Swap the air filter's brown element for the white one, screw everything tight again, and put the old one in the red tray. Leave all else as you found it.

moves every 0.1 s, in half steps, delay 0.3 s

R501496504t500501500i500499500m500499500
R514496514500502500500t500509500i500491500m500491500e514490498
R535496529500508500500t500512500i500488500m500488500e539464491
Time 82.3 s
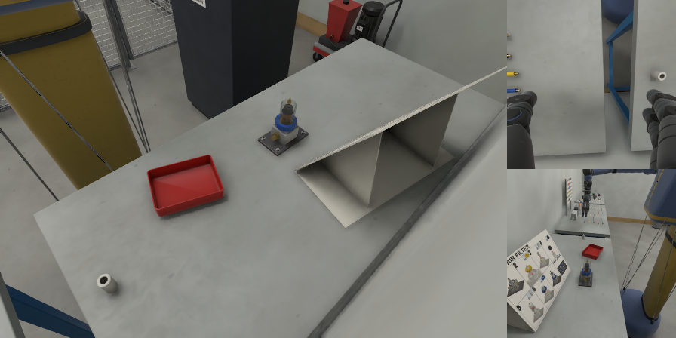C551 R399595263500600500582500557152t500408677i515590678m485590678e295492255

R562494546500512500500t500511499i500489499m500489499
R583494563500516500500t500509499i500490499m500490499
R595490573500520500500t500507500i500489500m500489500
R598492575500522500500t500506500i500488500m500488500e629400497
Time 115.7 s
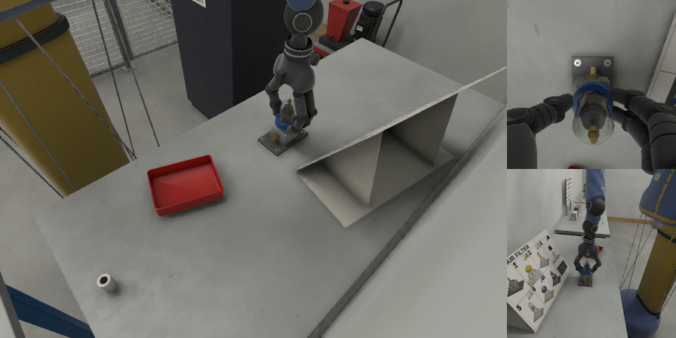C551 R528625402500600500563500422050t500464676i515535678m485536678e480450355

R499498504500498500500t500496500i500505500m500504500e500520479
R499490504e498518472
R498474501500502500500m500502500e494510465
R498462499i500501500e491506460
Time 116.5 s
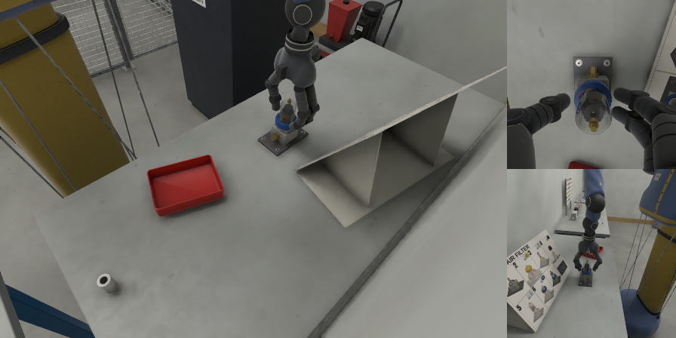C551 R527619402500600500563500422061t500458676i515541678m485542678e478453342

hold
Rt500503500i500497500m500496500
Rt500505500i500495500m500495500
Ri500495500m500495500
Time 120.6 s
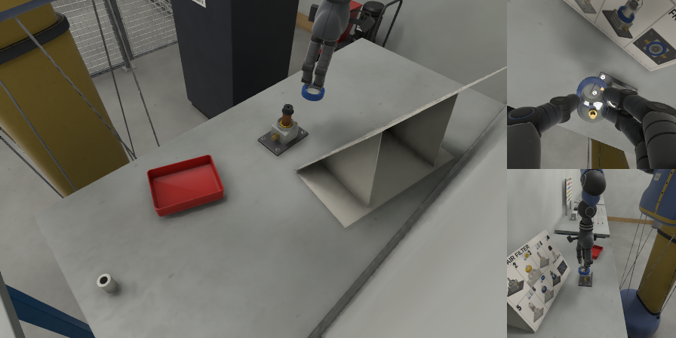C551 R547602415499600500440499420031t500472676i515526678m485526678e481472343

R519564514499592498500e505592524
R510562509499584498500e499584516
R503550503499562498500
R499538502499536498500
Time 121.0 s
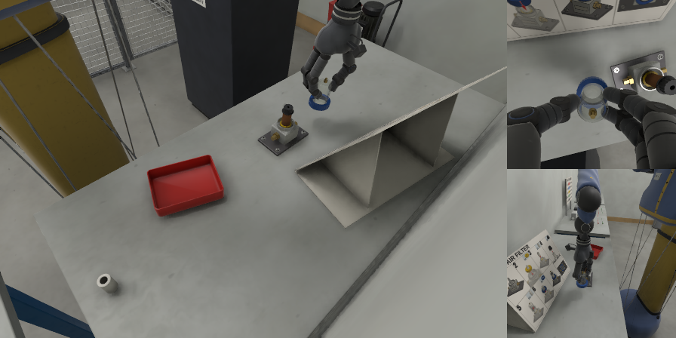C551 R554616419499600500402499481031t500472676i515526678m485526678e483491349

R498526501499516498500
R498518501
R499508502
hold
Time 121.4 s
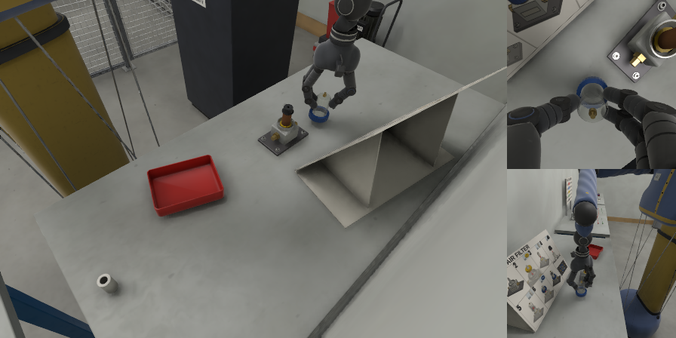C551 R555626420499600500402499521031t500472676i515526678m485526678e482501351

hold
hold
hold
hold
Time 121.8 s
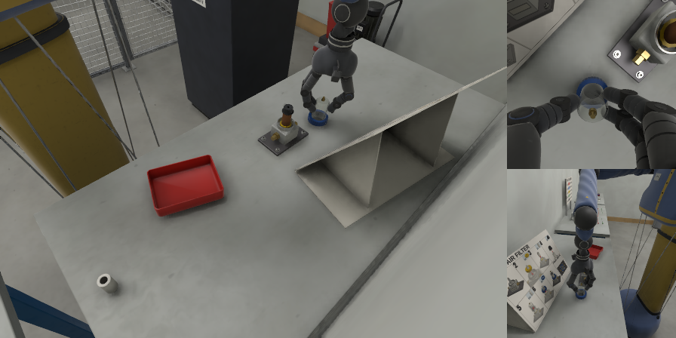C551 R555628420500600500402500521031t500472676i515526678m485526678e482502351

R496496499
hold
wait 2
R498498501t500508497i500494498m500493498
Rt500501500i500499500m500499500
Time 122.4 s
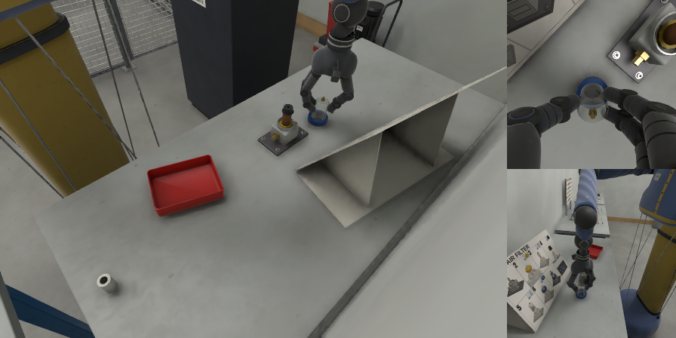C551 R555628420500600500402500521031t500472676i515526678m485526678e482502351

Rt500499500i500501500m500501500
Rt500498500i500503500m500503500
Rt500497500i500504500m500504500
Rt500494500i500507500m500508500
hold
Rm500504500
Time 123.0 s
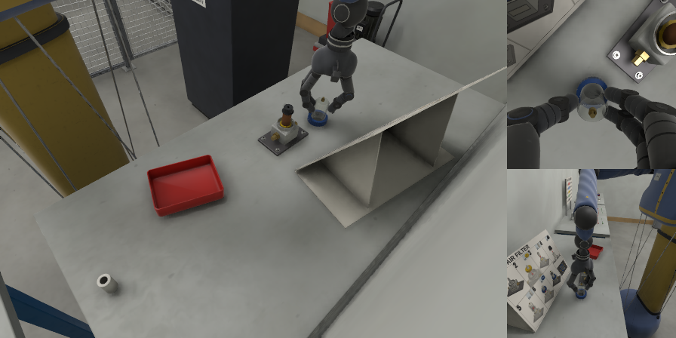C551 R555628420500600500402500521037t500469676i515529678m485529678e482502351

hold
hold
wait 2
R498474499t500502500i500498500m500498500
R498448501500502500500t500505499i500496499m500495499
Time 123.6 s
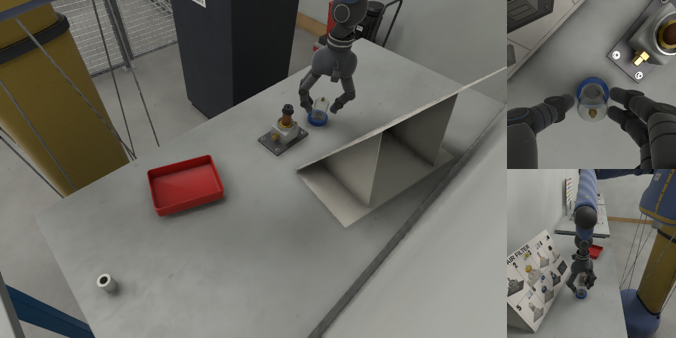C551 R555628420500600500402500521048t500464677i515534678m485535678e482502351

R498434499500510500500t500502500i500498500m500498500
R494434500500522500500e506452495
R489444495500544500500m500501500e501456488
R482456491499566502500t500499500e494486477
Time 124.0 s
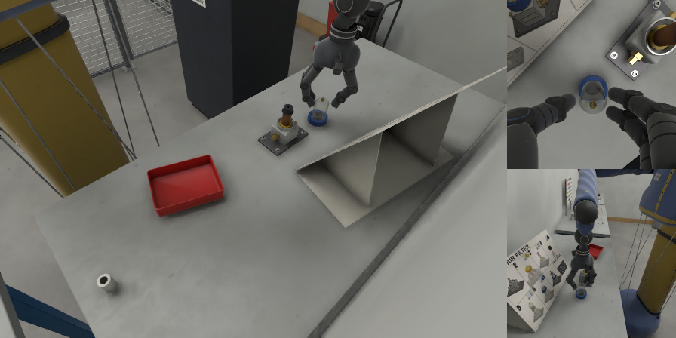C551 R555620420500600500403500524042t500467676i515532678m485532678e482497348

R475468485501580502500e491510466
R469472478500588500500
R463474477500590500500
R459480476499590502500
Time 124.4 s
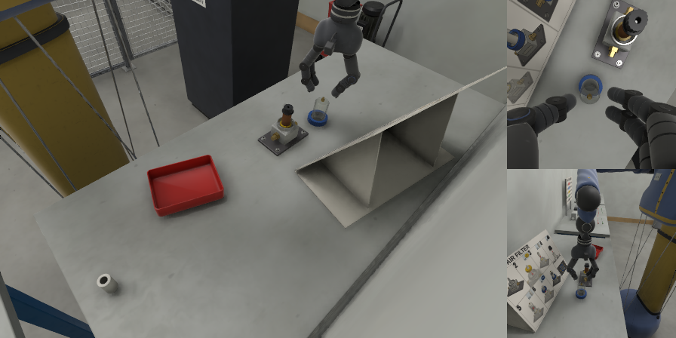C551 R552610418500600500423500564044t500466676i515532678m485532678e481491343

R457486475499590502500
R459488476499588502500
R459490476499588502500e482524461
R459494476500588500500e477524456
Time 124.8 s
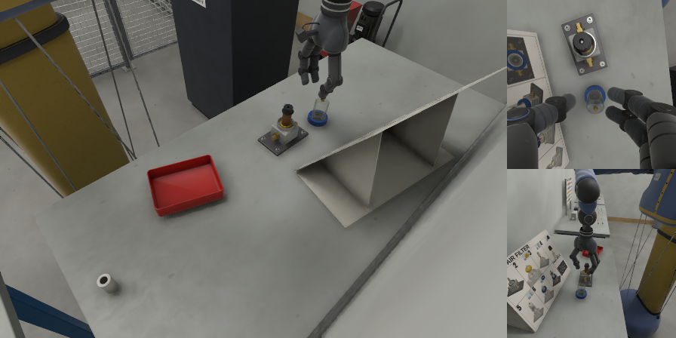C551 R543606412501600500481501598044t500466676i515532678m485532678e477497331

R457498475500590500500e479520458
R459502476501588502500e483498464
R461506476501586502500e488484469
R466510480499582502500e487498473
